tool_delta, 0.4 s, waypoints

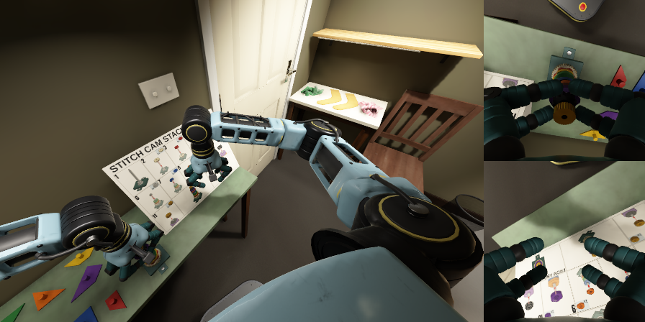R -103 438 314, 0 100 0, -92 0 -40, 40, tips 19 -28 112, 19 28 112, -19 28 112, -19 -28 112. L -264 499 113, 1 100 0, -44 0 -90, 4, tips 19 11 107, 19 -9 105, -19 -18 109, -19 19 109. Base. Camera 612, 0 74 68, 100 0 0

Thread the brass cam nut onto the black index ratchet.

R500500500t500500500i500500500r500500500 L496490500500500431528t500513502i500485504m500492501r500506500 B500500500
